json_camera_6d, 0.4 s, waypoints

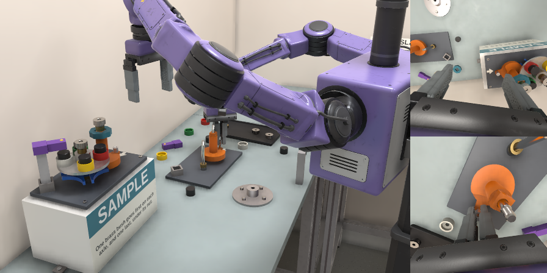R 47 11 1438, 1 92 40, -97 11 -21, 10. L -126 -107 1056, 2 92 40, -66 31 -69, 94. Base. Camera 653, -1 -91 -41
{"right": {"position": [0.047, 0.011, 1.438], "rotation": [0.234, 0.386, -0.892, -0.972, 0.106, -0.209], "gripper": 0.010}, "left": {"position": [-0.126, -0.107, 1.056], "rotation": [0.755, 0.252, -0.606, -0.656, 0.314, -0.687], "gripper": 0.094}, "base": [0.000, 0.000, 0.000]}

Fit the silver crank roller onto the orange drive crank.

{"right": {"position": [0.047, 0.022, 1.443], "rotation": [0.233, 0.386, -0.892, -0.972, 0.105, -0.209], "gripper": 0.000}, "left": {"position": [-0.126, -0.107, 1.056], "rotation": [0.755, 0.252, -0.606, -0.656, 0.314, -0.687], "gripper": 0.094}, "base": [0.000, 0.000, 0.000]}
